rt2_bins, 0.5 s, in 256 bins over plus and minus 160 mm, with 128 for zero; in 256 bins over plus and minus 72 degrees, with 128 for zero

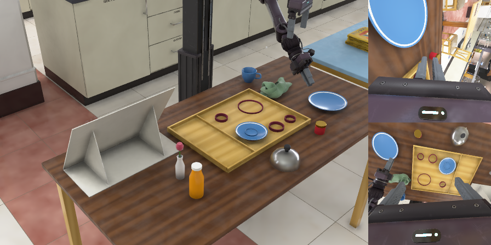R 476 -213 439, 0 -1 -100, 0 -100 1, 110. L 485 16 119, 71 -42 -57, 48 -30 82, 12. Base. Camera 1024 -1700 1062, -48 68 -56, 82 58 -1

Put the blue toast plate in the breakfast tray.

0 128 126 127 128 128 128 0 128 126 128 128 128 128 228 127 127 128
